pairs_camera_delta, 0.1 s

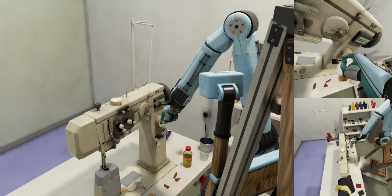R 105 144 1464, 0 93 35, -28 -34 90, 0, tips 33 78 94, 29 110 121, 5 40 64, -10 37 59, -22 37 55. Camera 1054, 0 -91 -41

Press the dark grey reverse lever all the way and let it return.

position x=-8 y=+43 z=+26 rotation rx=+0.1 ry=-0.3 rz=+0.3 thumb thumb_x=+0 thumb_y=+0 thumb_z=+0 index index_x=+0 index_y=+0 index_z=+0 middle middle_x=+0 middle_y=+0 middle_z=+1 ring ring_x=+0 ring_y=+0 ring_z=+0 little little_x=+0 little_y=+0 little_z=+0
